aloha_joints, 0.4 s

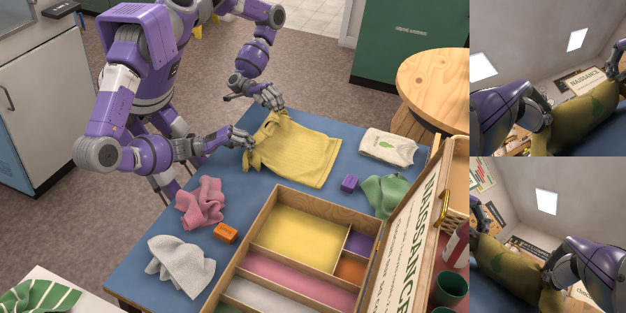R joints 36 60 -79 123 -100 -62 126, 365 -102 868, 82 38 -42, 38 18 91, 0, tips 19 48 121, 21 61 127, 5 55 126, -12 50 122. L joints 73 57 -124 123 -91 -82 126, 365 109 868, 82 -38 -42, -38 18 -91, 0, tips 16 -49 121, 23 -59 126, 4 -57 125, -12 -51 122. Torso joints 415. Base. Camera 765 -1006 1699, -33 67 -66, 89 45 0
[1.278, 1.003, -2.157, 2.144, -1.588, -1.435, 2.195, 0.00, 0.016, -0.049, 0.121, 0.023, -0.059, 0.126, 0.004, -0.057, 0.125, -0.012, -0.051, 0.122, 0.631, 1.051, -1.387, 2.150, -1.752, -1.081, 2.205, 0.00, 0.019, 0.048, 0.121, 0.021, 0.061, 0.127, 0.005, 0.055, 0.126, -0.012, 0.050, 0.122, 0.415, 0.000, 0.000, 0.000]

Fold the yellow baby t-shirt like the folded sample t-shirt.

[1.227, 0.966, -2.158, 2.075, -1.654, -1.503, 2.226, 0.00, 0.021, -0.080, 0.101, 0.019, -0.032, 0.113, 0.005, -0.046, 0.119, -0.012, -0.051, 0.122, 0.610, 1.017, -1.407, 2.079, -1.844, -1.142, 2.261, 0.00, 0.021, 0.079, 0.101, 0.020, 0.032, 0.113, 0.005, 0.042, 0.119, -0.012, 0.050, 0.122, 0.415, 0.000, 0.000, 0.000]
